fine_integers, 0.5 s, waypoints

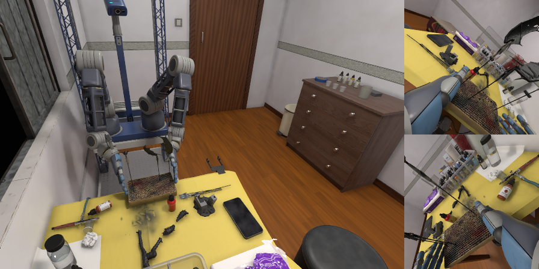R 729 -5 806, 34 93 -16, 74 -37 -56, 25, tips 46 87 63, 22 120 81, 4 130 84, -15 123 80. L 726 86 800, 46 -88 -9, -82 -46 34, 25, tips 47 -87 63, 22 -121 81, 3 -129 86, -14 -121 82. Camera 1423 0 1393, -79 31 -52, 33 94 4
72898,-492,80626,-17481,-5565,-9601,2547,4648,8693,6289,2234,12008,8110,385,12993,8447,-1481,12280,8050,72631,8611,80048,17066,-6678,12532,2501,4671,-8705,6271,2237,-12061,8121,344,-12870,8572,-1408,-12119,8185

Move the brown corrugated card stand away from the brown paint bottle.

72847,-36,80677,-17190,-5624,-9574,2357,4656,8674,6349,2212,11995,8172,395,12469,9041,-1479,11703,8716,72587,8163,80098,16941,-6800,12459,2482,4772,-8738,6234,2270,-12033,8140,346,-12885,8555,-1423,-11091,9129
